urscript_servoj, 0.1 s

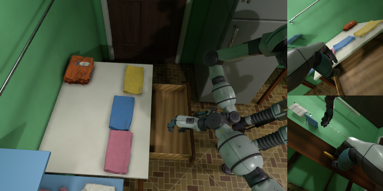R joints 72 27 -119 113 -62 -109 107, 496 15 697, 86 1 -51, 51 2 86, 0, tips 22 50 151, 31 65 153, 6 62 152. L joints 101 67 -89 133 24 -60 75, 655 198 900, 25 -5 -97, -96 15 -26, 25, tips 21 -36 154, 29 -81 155, 6 -80 155. Torso joints 416. Base. Camera 817 755 1963, 3 -59 -81, -100 -7 1
servoj([1.2609, 0.4728, -2.0787, 1.9712, -1.0899, -1.9033, 1.8717]) # right
rq_move(255) # right
set_thumb([0.022, 0.050, 0.151]) # right
set_index([0.031, 0.065, 0.153]) # right
set_middle([0.006, 0.062, 0.152]) # right
servoj([1.7551, 1.1620, -1.5576, 2.3144, 0.4160, -1.0549, 1.3142]) # left
rq_move(202) # left
set_thumb([0.021, -0.036, 0.154]) # left
set_index([0.029, -0.081, 0.155]) # left
set_middle([0.006, -0.080, 0.155]) # left
set_torso([0.416])
set_base([0.000, 0.000, 0.0000])

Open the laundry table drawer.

servoj([1.2521, 0.4721, -2.0837, 1.9822, -1.1050, -1.9144, 1.8592]) # right
set_thumb([0.024, 0.070, 0.143]) # right
set_index([0.029, 0.051, 0.147]) # right
set_middle([0.006, 0.058, 0.150]) # right
servoj([1.7549, 1.1631, -1.5575, 2.3163, 0.4151, -1.0556, 1.3149]) # left
set_index([0.029, -0.080, 0.155]) # left
set_base([0.000, 0.000, -0.0001])
